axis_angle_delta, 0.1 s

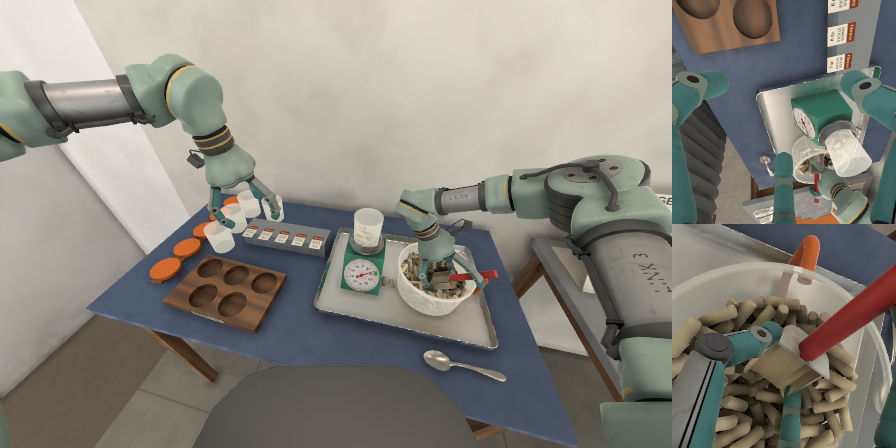R 492 -317 866, -22 -56 -80, -92 39 -2, 88, tips 0 -11 147, 67 41 144, -53 41 145. L 514 184 1069, 11 -15 -98, 99 13 9, 96, tips 0 56 147, 48 -28 147, -49 -28 147. Base. Head 0 40. Camera 111 1 1368, 76 0 -65, 0 -100 0

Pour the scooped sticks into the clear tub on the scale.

right position: 0.9 1.3 0.1; rotation: 0.72 -0.53 0.45 5.6; gripper: 7.4; thumb: 0.0 2.2 -1.4; index: -0.1 -1.0 0.2; middle: 0.5 -2.1 0.2
left position: 0.0 0.0 0.0; rotation: 0.96 0.26 -0.11 0.1; gripper: 9.6; thumb: 0.0 0.0 0.0; index: 0.0 0.0 0.0; middle: 0.0 0.0 0.0
base: 0.0 0.0 0.0
head: 0.1 0.0
